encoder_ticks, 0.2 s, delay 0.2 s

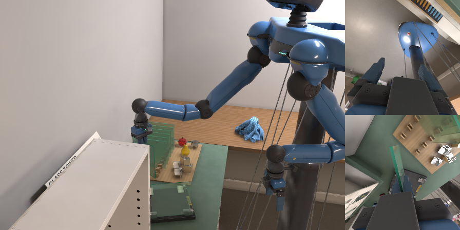R joints -4 39 64 1 -106 61, 644 -174 236, -5 2 -100, -84 -54 3, 9. L joints 1 -50 143 0 -100 0, 119 216 177, -12 0 -99, 0 -100 0, 94. Torso joints 845. Base. Camera 708 1297 1060, -13 -91 -40, -99 13 2
2006,2496,2777,2063,839,2745,9,2056,1477,3679,2048,911,2043,94,845,0,0,2048

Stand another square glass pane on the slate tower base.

1899,2481,2761,2069,863,3123,0,2059,1475,3679,2048,913,2040,94,845,0,0,2048
